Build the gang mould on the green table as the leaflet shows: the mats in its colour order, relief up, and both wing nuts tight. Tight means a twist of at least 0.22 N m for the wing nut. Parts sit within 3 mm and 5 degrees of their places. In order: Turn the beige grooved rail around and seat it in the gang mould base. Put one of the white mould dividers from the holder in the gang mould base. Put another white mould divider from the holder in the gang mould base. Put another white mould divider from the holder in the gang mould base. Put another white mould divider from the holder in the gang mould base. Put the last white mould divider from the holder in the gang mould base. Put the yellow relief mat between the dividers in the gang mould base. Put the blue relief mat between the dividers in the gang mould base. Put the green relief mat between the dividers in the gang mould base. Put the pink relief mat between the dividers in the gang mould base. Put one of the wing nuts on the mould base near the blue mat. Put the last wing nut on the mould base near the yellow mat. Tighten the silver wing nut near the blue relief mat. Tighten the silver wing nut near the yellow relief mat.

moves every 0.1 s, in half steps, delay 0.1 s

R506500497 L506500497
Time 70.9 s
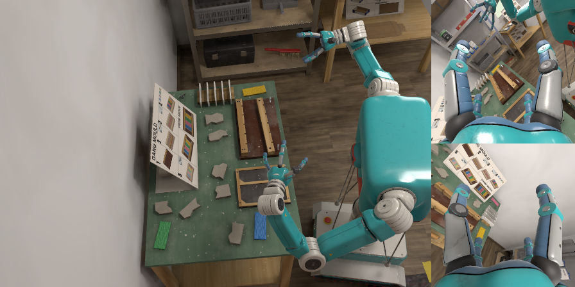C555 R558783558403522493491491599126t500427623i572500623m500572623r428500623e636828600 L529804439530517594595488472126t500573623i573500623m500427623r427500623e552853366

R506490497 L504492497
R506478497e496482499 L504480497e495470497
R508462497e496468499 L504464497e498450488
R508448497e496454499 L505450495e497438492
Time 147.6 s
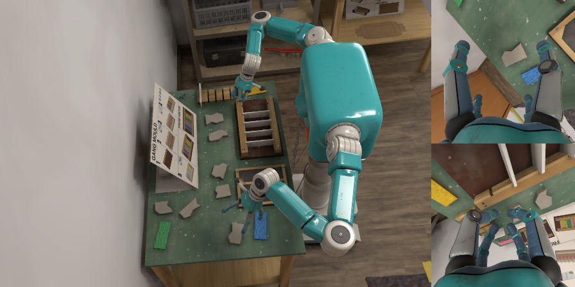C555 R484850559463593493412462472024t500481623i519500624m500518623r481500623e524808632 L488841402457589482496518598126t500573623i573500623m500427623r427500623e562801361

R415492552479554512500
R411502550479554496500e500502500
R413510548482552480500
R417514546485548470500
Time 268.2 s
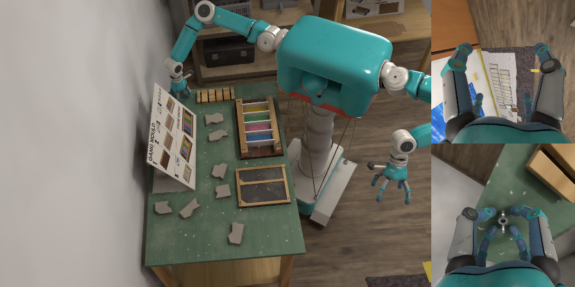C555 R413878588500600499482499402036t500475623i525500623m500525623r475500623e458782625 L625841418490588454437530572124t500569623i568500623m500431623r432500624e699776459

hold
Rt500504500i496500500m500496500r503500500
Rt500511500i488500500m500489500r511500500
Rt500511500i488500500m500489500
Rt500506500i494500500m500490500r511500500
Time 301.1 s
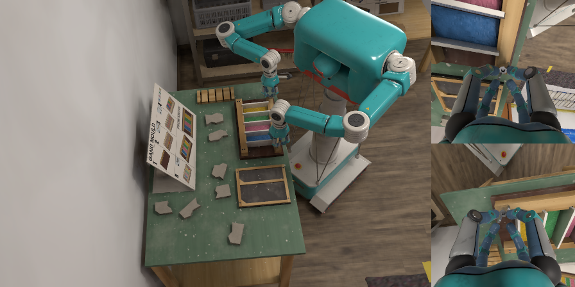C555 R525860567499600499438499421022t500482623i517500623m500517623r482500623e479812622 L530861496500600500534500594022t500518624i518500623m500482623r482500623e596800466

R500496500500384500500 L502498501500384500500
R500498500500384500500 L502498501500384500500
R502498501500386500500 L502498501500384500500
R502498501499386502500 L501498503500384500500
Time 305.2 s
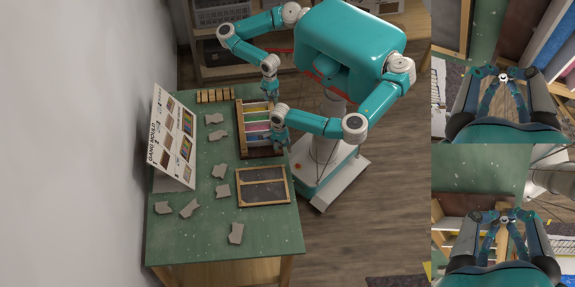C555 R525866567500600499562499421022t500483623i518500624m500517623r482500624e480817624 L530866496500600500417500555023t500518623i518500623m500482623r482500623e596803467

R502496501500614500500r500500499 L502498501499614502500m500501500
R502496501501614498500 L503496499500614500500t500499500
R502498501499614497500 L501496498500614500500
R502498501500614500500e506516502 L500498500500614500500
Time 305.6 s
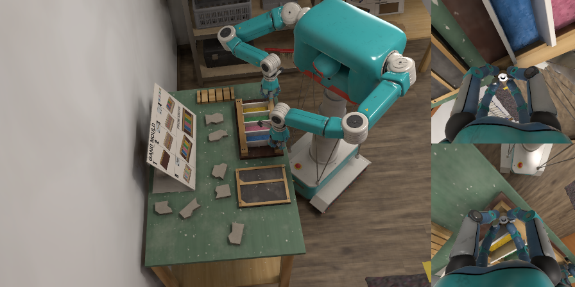C555 R525866567500600499482499402022t500483623i518500623m500517623r482500623e482823625 L530866496499600500486500599023t500518623i518500623m500482623r482500623e596802466

R502496501500614500500e499498497 L502498501500614500500t500498499
R500496500500614500500 L502498501500614500500m500501500
R500496500500616500500e497498501 L500498500500614500500
R502498501500616500500i499500499e498496499 L500496500498614499500
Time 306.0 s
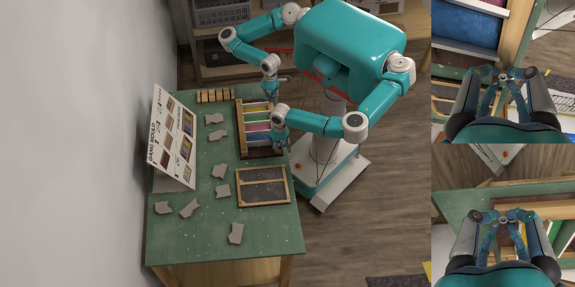C555 R525866567500600499414499448022t500483623i518500623m500517623r482500623e482823624 L530867496499600500565500576023t500518623i518500623m500482623r482500623e595801466

R502498501500614500500 L500496500498614499500
R502494501499604497500 L500494500500606500500
R501484503 L500484500
R501472503500498500500r501500500e488466493 L502472501500498500500
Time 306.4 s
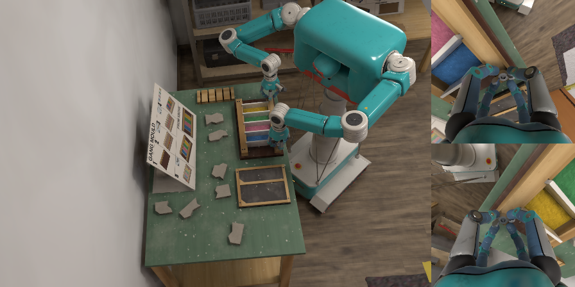C555 R526865567500600499403501523022t500483623i518500623m500517623r481500623e483825624 L530866496500600500600500509023t500518623i518500623m500482623r482500623e595800466

R499470502499442502500e480442490 L502470501500442500500
R499478502499404502500i499500500e485450494 L502476501500404500500
R499488502502388501500 L502486501500386500500
R500494500502384501500i501500501 L502494501500384500500t500501500
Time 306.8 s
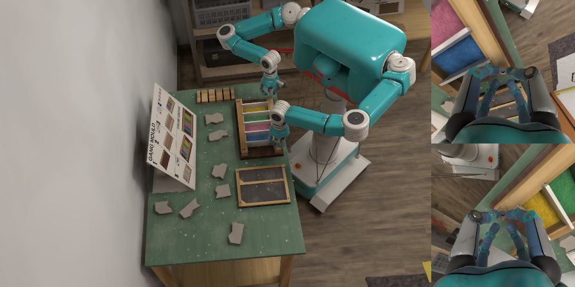C555 R525860567500600499407499464022t500483623i517500623m500517623r482500623e480815623 L530861496499600500577500564021t500517623i518500623m500483623r482500623e595798466

R500498500500384500500 L502498501500384500500
R500498500500384500500 L501498503500384500500
R502498501499384502500 L501496503500384500500
R502498501499386502500 L502496501500386500500
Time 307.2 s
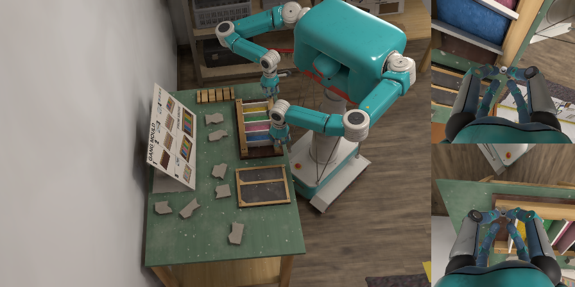C555 R525860567500600499457499410022t500483623i518500623m500517623r482500623e479811622 L530861496500600500513500599022t500518623i518500623m500483623r482500623e595798466

R500496500500384500500 L502498501500386500500
R501496498500384500500 L501498503500384500500e505512498
R503498499499384502500 L501498503500384500500
R502498501499384502500 L502498501500384500500
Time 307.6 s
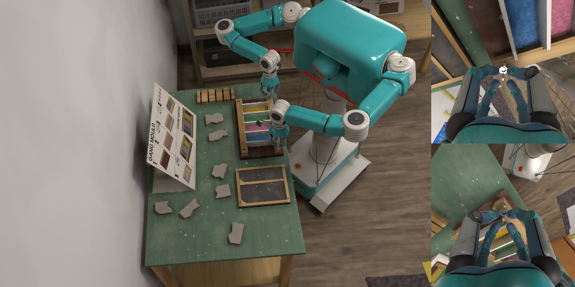C555 R525860567500600498540499408022t500483623i518500623m500517623r482500623e478808622 L530861496500600500433500575022t500518623i518500623m500483623r482500623e596800466

R502496501499384502500 L501496503500384500500
R502498501501386503500e500498496 L501496503500384500500
R502498501502386501500 L501498503498384499500
R502498501500384500500 L502498501498384499500
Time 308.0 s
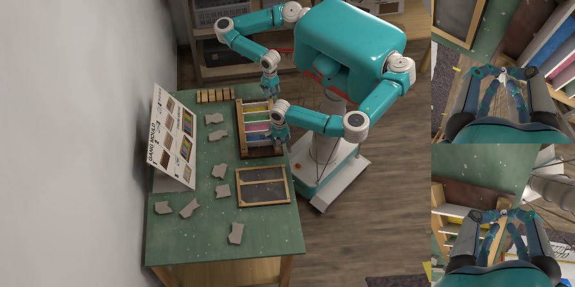C555 R525860567500600499595500470022t500483623i518500623m500517623r482500623e478806621 L530861496500600500400500498022t500518623i518500623m500483623r482500623e596800466

R502498501499384502500 L501498503500384500500
R504496502499384502500 L500496500499384502500
R504496502500384500500 L500496500500386500500
R503498503500384500500 L502498501500386500500
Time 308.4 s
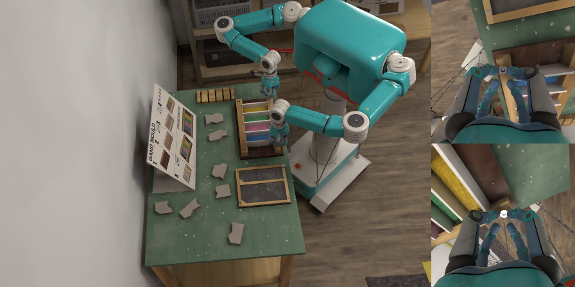C555 R526860567500600499579501562022t500483623i518500623m500517623r482500623e477803621 L530861496500600500445500417022t500518623i518500623m500483623r482500623e596801466

R501498503500384500500 L501498503500384500500
R501498503499384502500 L500496500500384500500
R502496501499386502500 L500496500500384500500
R503496503500392500500 L502498501500392500500
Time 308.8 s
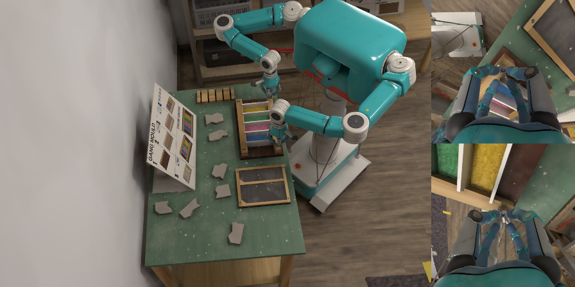C555 R526860567500600499515501599022t500483623i518500623m500517623r482500623e477800620 L530861496500600500517500401022t500518623i518500623m500483623r482500623e596802466

R501498503500432500500 L502498501500432500500
R502498501500476500500
R502498501500496500500 L499496502500496500500
hold
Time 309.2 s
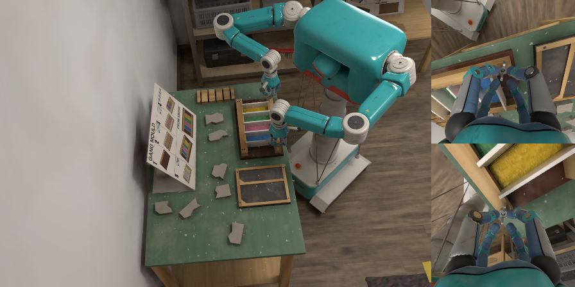C555 R526860567500600499474501597022t500483623i518500623m500517623r482500623e477799620 L530861496500600500555500416022t500518623i518500623m500483623r482500623e596803466

hold
L502498501
hold
L504498502
L504498502
hold
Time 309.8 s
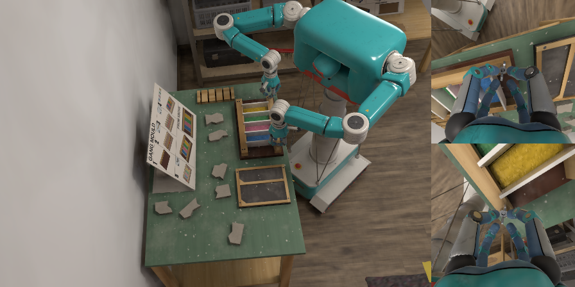C555 R526860567500600499475501597022t500483623i518500623m500517623r482500623e477799620 L530861496500600500555500416022t500518623i518500623m500483623r482500623e596803466

hold
R501508503500516500500 L500508500500518500500
R501520503500532500500 L499520502500532500500
R502524501500528500500 L501524503500528500500
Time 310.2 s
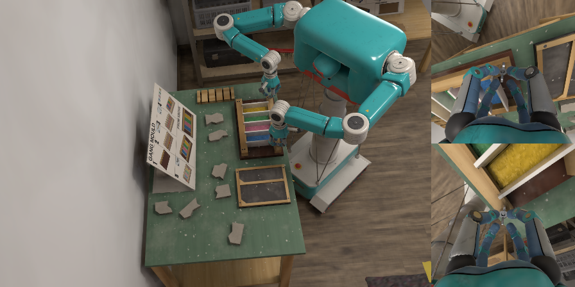C555 R526863567500600499486501599022t500483623i518500623m500517623r482500623e477801620 L530863496500600500544500410022t500518623i518500623m500483623r482500623e596804467

R500522500499524502500 L501520503500524500500
R500512500499554502500 L502512501499554502500
R502502501500590500500 L502502501499592502500
R503498499498608499500 L502496501500610500500
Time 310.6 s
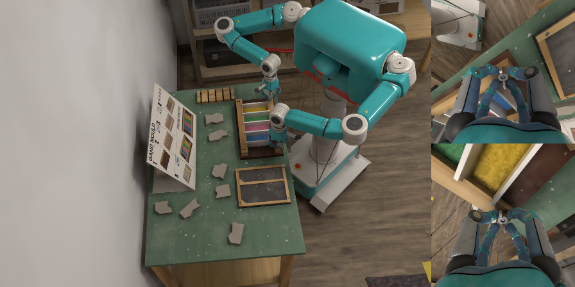C555 R526866567500600499527501596022t500482623i518500623m500518623r482500623e478805620 L530867496500600500504500400022t500518623i518500623m500483623r482500623e596805467

R501498498498612499500 L501496503500612500500i499500500
R500498500500614500500 L501496503500612500500r501500500
R500498500501614498500 L502496501500614500500
R500496500498614499500 L502498501500614500500
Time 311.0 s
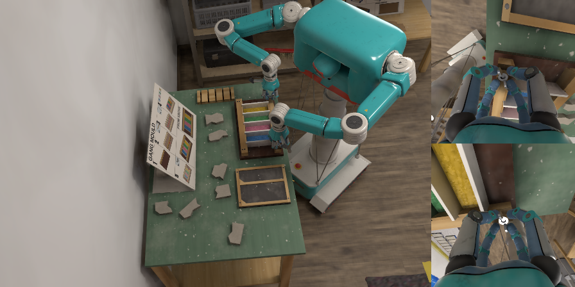C555 R525866567500600499590501545023t500482623i518500623m500518623r482500623e478809622 L530867496500600500429500430022t500518623i518500623m500483623r482500623e595803467

R500496500500614500500 L502498501499614502500
R500498500500614500500 L502496501499614502500
R500498500500614500500m500498499 L503496499500614500500r501500500
R500496500498614499500 L503496499500614500500i498500500
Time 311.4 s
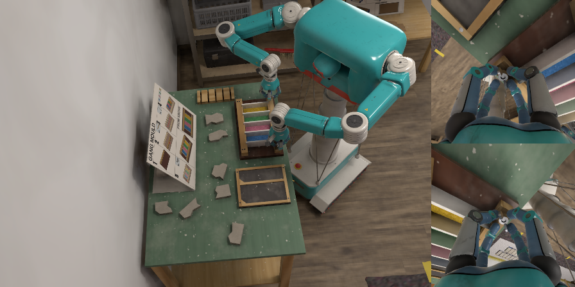C555 R525866567500600499593500462023t500482623i518500623m500519624r482500623e479814623 L530867496500600500400500507022t500518623i518500623m500483623r482500624e595802467

R500498500498614499500 L503498499500614500500
R500498500500614500500m500498499 L502498501500614500500r502500499
R499496502501614498500 L502498501500612500500
R499496502499614497500 L500498500500612500500
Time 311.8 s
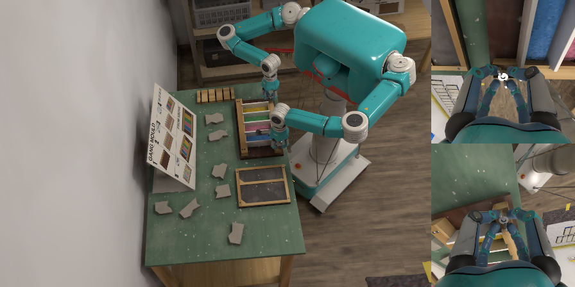C555 R525866567500600499533499406022t500482623i518500623m500518623r482500623e481819624 L530867496500600500439500579022t500518623i518500624m500483623r482500623e595801466

R499498502498614499500 L500496500500614500500i498500499
R501498503500614500500 L500496500500614500500
R501498503500612500500e504510500 L501496498499614502500
R501496503500612500500m500498500e498496499 L500496500499614502500i499500499r502500499
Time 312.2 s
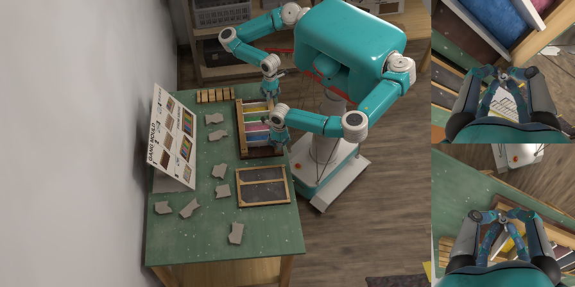C555 R525866567500600499452499412022t500482623i518500623m500518623r482500623e482823624 L530867496499600500518500598022t500518623i517500623m500483623r482500623e595800466

R501496503500614500500e498496499 L500496500500614500500
R501498503501614498500e497496501 L500498500500614500500
R501498503499614497500m500498499 L499498502500614500500i499500499
R502496501498614499500 L499496502500614500500
